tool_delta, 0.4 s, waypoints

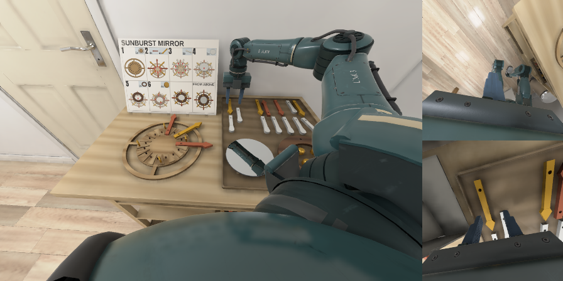R 105 340 588, -1 100 -1, 100 1 -6, 46. L -377 213 8, 2 100 0, 81 -1 58, 0. Base. Head -37 46. Camera 1188, 0 72 70, 100 0 0

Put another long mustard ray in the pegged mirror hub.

R508497505500501500500 L500500500500500500501 B500500500
